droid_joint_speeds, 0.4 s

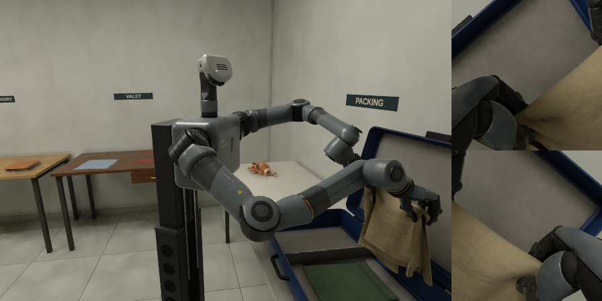R joints 52 29 -39 85 43 -55 19, 730 -26 336, 21 17 -96, 82 50 27, 4, tips 18 41 122, 25 61 125, 6 61 125, -13 54 120. L joints 92 55 -87 97 -133 77 -84, 649 126 338, 25 10 -96, -87 -41 -27, 2, tips 15 -43 121, 25 -62 125, 6 -62 125, -13 -55 121. Torso joints 788. Base. Camera 470 -871 723, -37 90 -25, 93 37 -2

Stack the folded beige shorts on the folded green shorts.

[-0.04, -0.14, -0.07, -0.27, -0.09, 0.28, -0.06, 1.00, 0.000, 0.000, 0.000, 0.000, 0.000, 0.000, 0.000, 0.000, 0.000, 0.000, 0.000, 0.000, -0.13, -0.11, -0.09, -0.14, -0.21, -0.10, 0.12, 1.00, 0.000, 0.000, 0.000, 0.000, 0.000, 0.000, 0.000, 0.000, 0.000, 0.000, 0.000, 0.000, 0.000, 0.000, 0.000, 0.000]
